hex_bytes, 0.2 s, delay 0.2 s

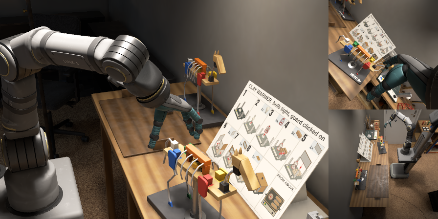R 19 400 685, -1 100 -1, 87 1 49, 81, tips 13 -11 103, 18 89 104, 3 90 105. Base. Camera 761, 0 44 90, 100 0 0

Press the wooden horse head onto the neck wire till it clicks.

done
